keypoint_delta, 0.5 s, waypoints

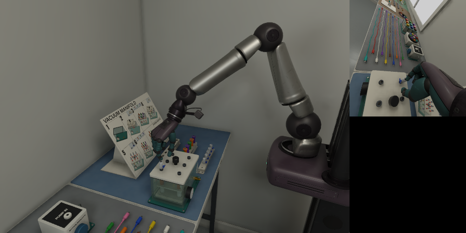R -42 462 724, 0 100 0, -79 0 -61, 11, tips 15 28 124, 15 66 125, 6 44 74, -10 40 66, -22 39 59. Base. Camera 643, 0 39 92, 100 1 0

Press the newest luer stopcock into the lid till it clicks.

R503521499494501498501500503t500500500i501500500m500500499r500500499l500500500 B499500500
